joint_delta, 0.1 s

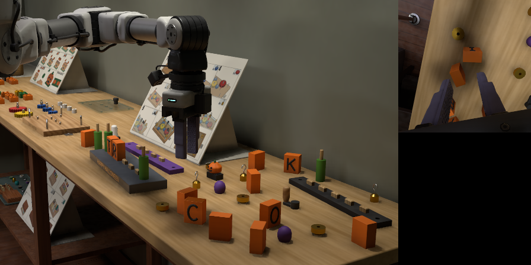R joints -42 92 88 131 86 91 -30, 571 -143 136, 0 1 -100, 86 51 0, 35. Torso joints 658. Base. Camera 16 -1101 434, 51 83 -23, 86 -52 0

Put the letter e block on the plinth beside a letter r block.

R602510493454490497385500 T493 B500500500
